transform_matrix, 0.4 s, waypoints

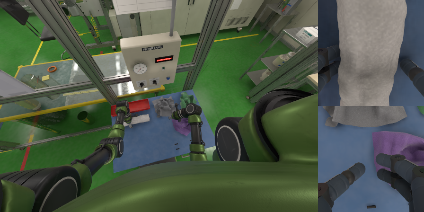R 380 -211 971, 26 0 -97, 0 -100 0, 14, tips 0 -16 145, 12 15 146, -12 15 146. L 484 152 820, 8 -3 -100, -100 0 -8, 77, tips 0 49 145, 12 -45 147, -12 -46 147. Base. Camera 94 -15 1773, 45 -11 -88, -23 -97 0
right matrix: 0.966 0.000 0.260 0.380 0.000 -1.000 0.000 -0.211 0.260 0.000 -0.966 0.971; gripper: 0.014; thumb: 0.000 -0.016 0.145; index: 0.012 0.015 0.146; middle: -0.012 0.015 0.146
left matrix: -0.004 -0.997 0.082 0.484 -0.999 0.001 -0.034 0.152 0.034 -0.082 -0.996 0.820; gripper: 0.077; thumb: 0.000 0.049 0.145; index: 0.012 -0.045 0.147; middle: -0.012 -0.046 0.147
base: 0.000 0.000 0.000

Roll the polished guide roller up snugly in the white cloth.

right matrix: 0.966 0.000 0.259 0.380 0.000 -1.000 0.000 -0.211 0.259 0.000 -0.966 0.971; gripper: 0.015
left matrix: -0.003 -0.998 0.057 0.475 -0.999 0.001 -0.037 0.152 0.037 -0.057 -0.998 0.822; gripper: 0.073; thumb: 0.000 0.045 0.145; index: 0.012 -0.046 0.147
